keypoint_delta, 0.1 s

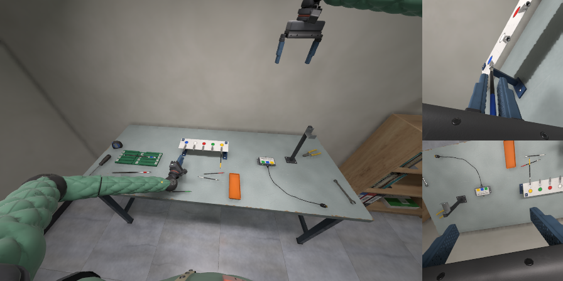R 328 138 637, 0 100 0, -100 0 4, 110. L -210 760 661, 18 -2 98, 27 96 -3, 16. Camera 880, 0 67 74, 100 0 0

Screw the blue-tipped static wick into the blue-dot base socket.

R499500500501499499501499500 L502504499510482498479501502
